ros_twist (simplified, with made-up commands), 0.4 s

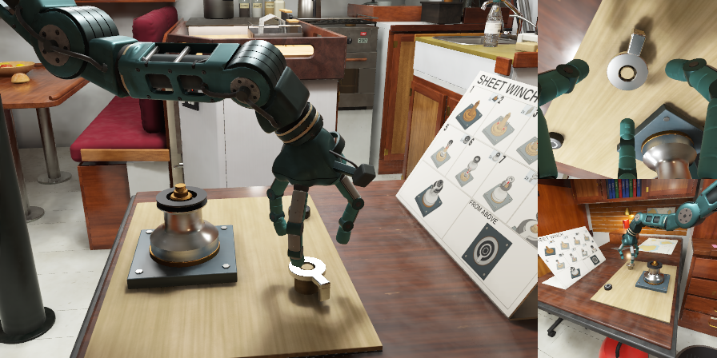R 648 -144 90, 0 0 -100, -97 -26 0, 85, tips 0 -51 152, 44 25 152, -44 25 153. Base. Camera 630 -761 417, -5 93 -36, 100 6 -1

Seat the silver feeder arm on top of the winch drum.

twist: {linear: {x: 0.000, y: 0.000, z: -0.025}, angular: {x: 0.00, y: 0.00, z: 0.00}}
gripper: {position: 0.086}
thumb: {thumb_x: 0.000, thumb_y: 0.000, thumb_z: 0.000}
index: {index_x: 0.000, index_y: 0.000, index_z: 0.000}
middle: {middle_x: 0.000, middle_y: 0.000, middle_z: 0.000}
cmd_vel: {linear: {x: 0.000, y: 0.000}, angular: {z: 0.000}}
